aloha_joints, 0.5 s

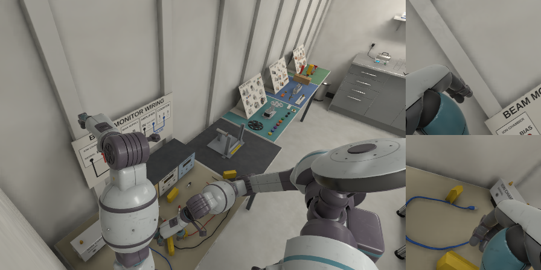R joints 45 17 -56 119 23 -87 26, 526 130 86, 4 -3 -100, 76 65 1, 52, tips 22 22 153, 30 94 155, 6 94 154. L joints 77 25 -17 107 38 -91 17, 765 164 610, 51 -16 -85, -81 25 -53, 119, tips 21 14 152, 30 -130 154, 6 -130 154. Torso joints 554. Base. Camera 269 527 1113, 28 -72 -64, -90 -43 9
[1.337, 0.429, -0.290, 1.871, 0.663, -1.589, 0.297, 1.00, 0.021, 0.014, 0.152, 0.030, -0.130, 0.154, 0.006, -0.130, 0.154, 0.786, 0.305, -0.973, 2.080, 0.400, -1.522, 0.456, 0.44, 0.022, 0.022, 0.153, 0.030, 0.094, 0.155, 0.006, 0.094, 0.154, 0.554, 0.000, 0.000, 0.000]

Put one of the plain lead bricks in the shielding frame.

[1.337, 0.429, -0.290, 1.871, 0.664, -1.589, 0.297, 1.00, 0.021, 0.013, 0.152, 0.030, -0.130, 0.154, 0.006, -0.130, 0.154, 0.755, 0.316, -0.981, 2.056, 0.379, -1.476, 0.454, 0.26, 0.022, 0.034, 0.153, 0.030, 0.082, 0.155, 0.006, 0.082, 0.154, 0.554, 0.000, 0.000, 0.000]
